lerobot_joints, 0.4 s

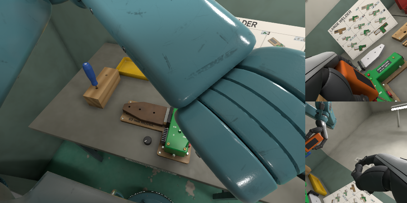R joints -20 49 47 105 145 -72 -76, 378 -388 976, 45 68 -58, 32 49 81, 0, tips 33 78 94, 29 110 121, 5 40 64. L joints 128 0 -90 128 81 -97 127, 339 -42 994, 1 -1 -100, -100 1 -1, 35, tips 14 -20 123, 24 -70 125, 6 -70 125. Torso joints 220. Base. Head 16 53. Camera 176 20 1265, 57 17 -80, 28 -96 0
{"right_j1.pos": -20.4, "right_j2.pos": 48.8, "right_j3.pos": 46.6, "right_j4.pos": 105.4, "right_j5.pos": 145.4, "right_j6.pos": -72.4, "right_j7.pos": -76.0, "right_grip.pos": 0, "right_thumb_x.pos": 32.9, "right_thumb_y.pos": 77.9, "right_thumb_z.pos": 94.5, "right_index_x.pos": 28.7, "right_index_y.pos": 109.5, "right_index_z.pos": 121.1, "right_middle_x.pos": 5.0, "right_middle_y.pos": 40.4, "right_middle_z.pos": 64.3, "left_j1.pos": 128.3, "left_j2.pos": 0.4, "left_j3.pos": -89.8, "left_j4.pos": 127.8, "left_j5.pos": 81.0, "left_j6.pos": -96.5, "left_j7.pos": 126.8, "left_grip.pos": 37, "left_thumb_x.pos": 13.8, "left_thumb_y.pos": -20.0, "left_thumb_z.pos": 123.5, "left_index_x.pos": 23.8, "left_index_y.pos": -70.0, "left_index_z.pos": 125.0, "left_middle_x.pos": 6.2, "left_middle_y.pos": -70.5, "left_middle_z.pos": 125.3, "t1.pos": 220.1, "forward.pos": 0.0, "left.pos": 0.0, "turn_left.pos": 0.0, "pan.pos": 16.0, "tilt.pos": 53.4}

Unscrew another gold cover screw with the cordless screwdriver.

{"right_j1.pos": -20.4, "right_j2.pos": 48.8, "right_j3.pos": 46.6, "right_j4.pos": 105.4, "right_j5.pos": 145.4, "right_j6.pos": -72.5, "right_j7.pos": -76.1, "right_grip.pos": 0, "right_thumb_x.pos": 32.7, "right_thumb_y.pos": 77.7, "right_thumb_z.pos": 95.0, "right_index_x.pos": 28.7, "right_index_y.pos": 108.9, "right_index_z.pos": 121.5, "right_middle_x.pos": 5.0, "right_middle_y.pos": 40.4, "right_middle_z.pos": 64.2, "left_j1.pos": 127.9, "left_j2.pos": 0.3, "left_j3.pos": -90.2, "left_j4.pos": 128.1, "left_j5.pos": 80.3, "left_j6.pos": -96.3, "left_j7.pos": 127.3, "left_grip.pos": 21, "left_thumb_x.pos": 19.7, "left_thumb_y.pos": -62.7, "left_thumb_z.pos": 106.6, "left_index_x.pos": 20.9, "left_index_y.pos": -47.7, "left_index_z.pos": 118.4, "left_middle_x.pos": 5.2, "left_middle_y.pos": -47.7, "left_middle_z.pos": 116.0, "t1.pos": 220.2, "forward.pos": -0.1, "left.pos": -0.2, "turn_left.pos": 0.0, "pan.pos": 16.1, "tilt.pos": 53.3}
